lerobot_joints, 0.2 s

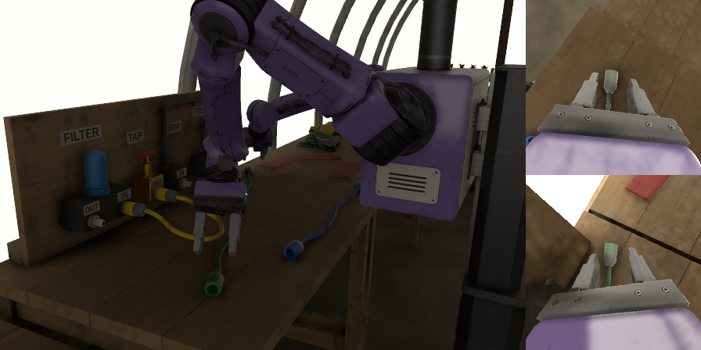R joints 98 43 65 80 -98 -85 -59, 670 -372 75, 42 -48 -77, -75 -66 0, 52. L joints 137 32 24 126 -43 -98 28, 343 323 77, -27 59 -76, 91 42 0, 52. Torso joints 720. Base. Camera -117 974 432, 47 -84 -26, -87 -49 1
{"right_j1.pos": 97.9, "right_j2.pos": 43.3, "right_j3.pos": 65.0, "right_j4.pos": 79.7, "right_j5.pos": -98.2, "right_j6.pos": -84.6, "right_j7.pos": -59.0, "right_grip.pos": 56, "left_j1.pos": 136.6, "left_j2.pos": 31.7, "left_j3.pos": 23.5, "left_j4.pos": 125.7, "left_j5.pos": -42.9, "left_j6.pos": -98.1, "left_j7.pos": 27.6, "left_grip.pos": 56, "t1.pos": 720.0, "forward.pos": 0.0, "left.pos": 0.0, "turn_left.pos": 0.0}

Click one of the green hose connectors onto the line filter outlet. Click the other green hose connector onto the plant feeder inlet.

{"right_j1.pos": 97.3, "right_j2.pos": 42.6, "right_j3.pos": 64.9, "right_j4.pos": 78.6, "right_j5.pos": -98.6, "right_j6.pos": -83.8, "right_j7.pos": -59.3, "right_grip.pos": 56, "left_j1.pos": 135.7, "left_j2.pos": 31.5, "left_j3.pos": 23.4, "left_j4.pos": 125.1, "left_j5.pos": -43.1, "left_j6.pos": -97.5, "left_j7.pos": 27.8, "left_grip.pos": 56, "t1.pos": 720.0, "forward.pos": -0.1, "left.pos": 0.0, "turn_left.pos": 0.0}
